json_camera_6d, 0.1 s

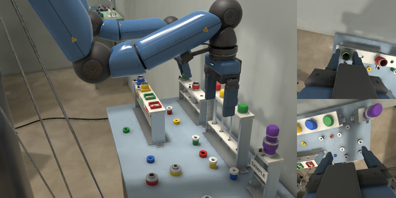R 184 9 748, 4 90 43, 24 41 -88, 94. L 164 -111 1257, 33 82 47, 25 40 -88, 42. Base. Camera 584, -4 -90 -43
{"right": {"position": [0.184, 0.009, 0.748], "rotation": [0.969, -0.141, 0.202, 0.243, 0.405, -0.881], "gripper": 0.094}, "left": {"position": [0.164, -0.111, 1.257], "rotation": [0.911, -0.405, 0.071, 0.248, 0.404, -0.880], "gripper": 0.042}, "base": [0.000, 0.000, 0.000]}

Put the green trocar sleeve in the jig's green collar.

{"right": {"position": [0.183, 0.009, 0.748], "rotation": [0.969, -0.141, 0.202, 0.243, 0.405, -0.881], "gripper": 0.094}, "left": {"position": [0.163, -0.110, 1.256], "rotation": [0.911, -0.406, 0.071, 0.248, 0.404, -0.880], "gripper": 0.002}, "base": [0.000, 0.000, 0.000]}
